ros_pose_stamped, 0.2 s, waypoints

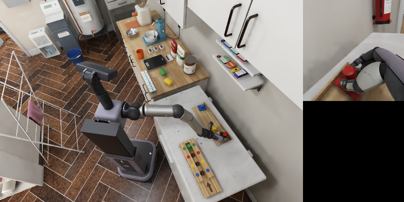R 112 -801 40, 58 -63 -52, -73 -68 2, 18, tips 13 17 104, 12 60 106, 5 36 62, -8 34 55. Base. Camera -449 -487 1267, 54 20 -82, 18 -98 -12
pose: {position: {x: 0.1118, y: -0.8009, z: 0.0403}, orientation: {x: 0.800, y: -0.344, z: 0.448, w: 0.204}}
gripper: {position: 0.0185}
thumb: {thumb_x: 0.0125, thumb_y: 0.0173, thumb_z: 0.1043}
index: {index_x: 0.0124, index_y: 0.0603, index_z: 0.1055}
middle: {middle_x: 0.0054, middle_y: 0.0365, middle_z: 0.0623}
ring: {ring_x: -0.0081, ring_y: 0.0339, ring_z: 0.0555}
base: {forward: 0.0000, left: 0.0000, turn_left: 0.000}

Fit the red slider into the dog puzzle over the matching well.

pose: {position: {x: 0.1126, y: -0.8006, z: 0.0376}, orientation: {x: 0.802, y: -0.344, z: 0.444, w: 0.203}}
gripper: {position: 0.0125}
thumb: {thumb_x: 0.0125, thumb_y: 0.0213, thumb_z: 0.1043}
index: {index_x: 0.0124, index_y: 0.0543, index_z: 0.1055}
middle: {middle_x: 0.0054, middle_y: 0.0365, middle_z: 0.0624}
ring: {ring_x: -0.0081, ring_y: 0.0339, ring_z: 0.0556}
base: {forward: 0.0000, left: 0.0001, turn_left: 0.000}
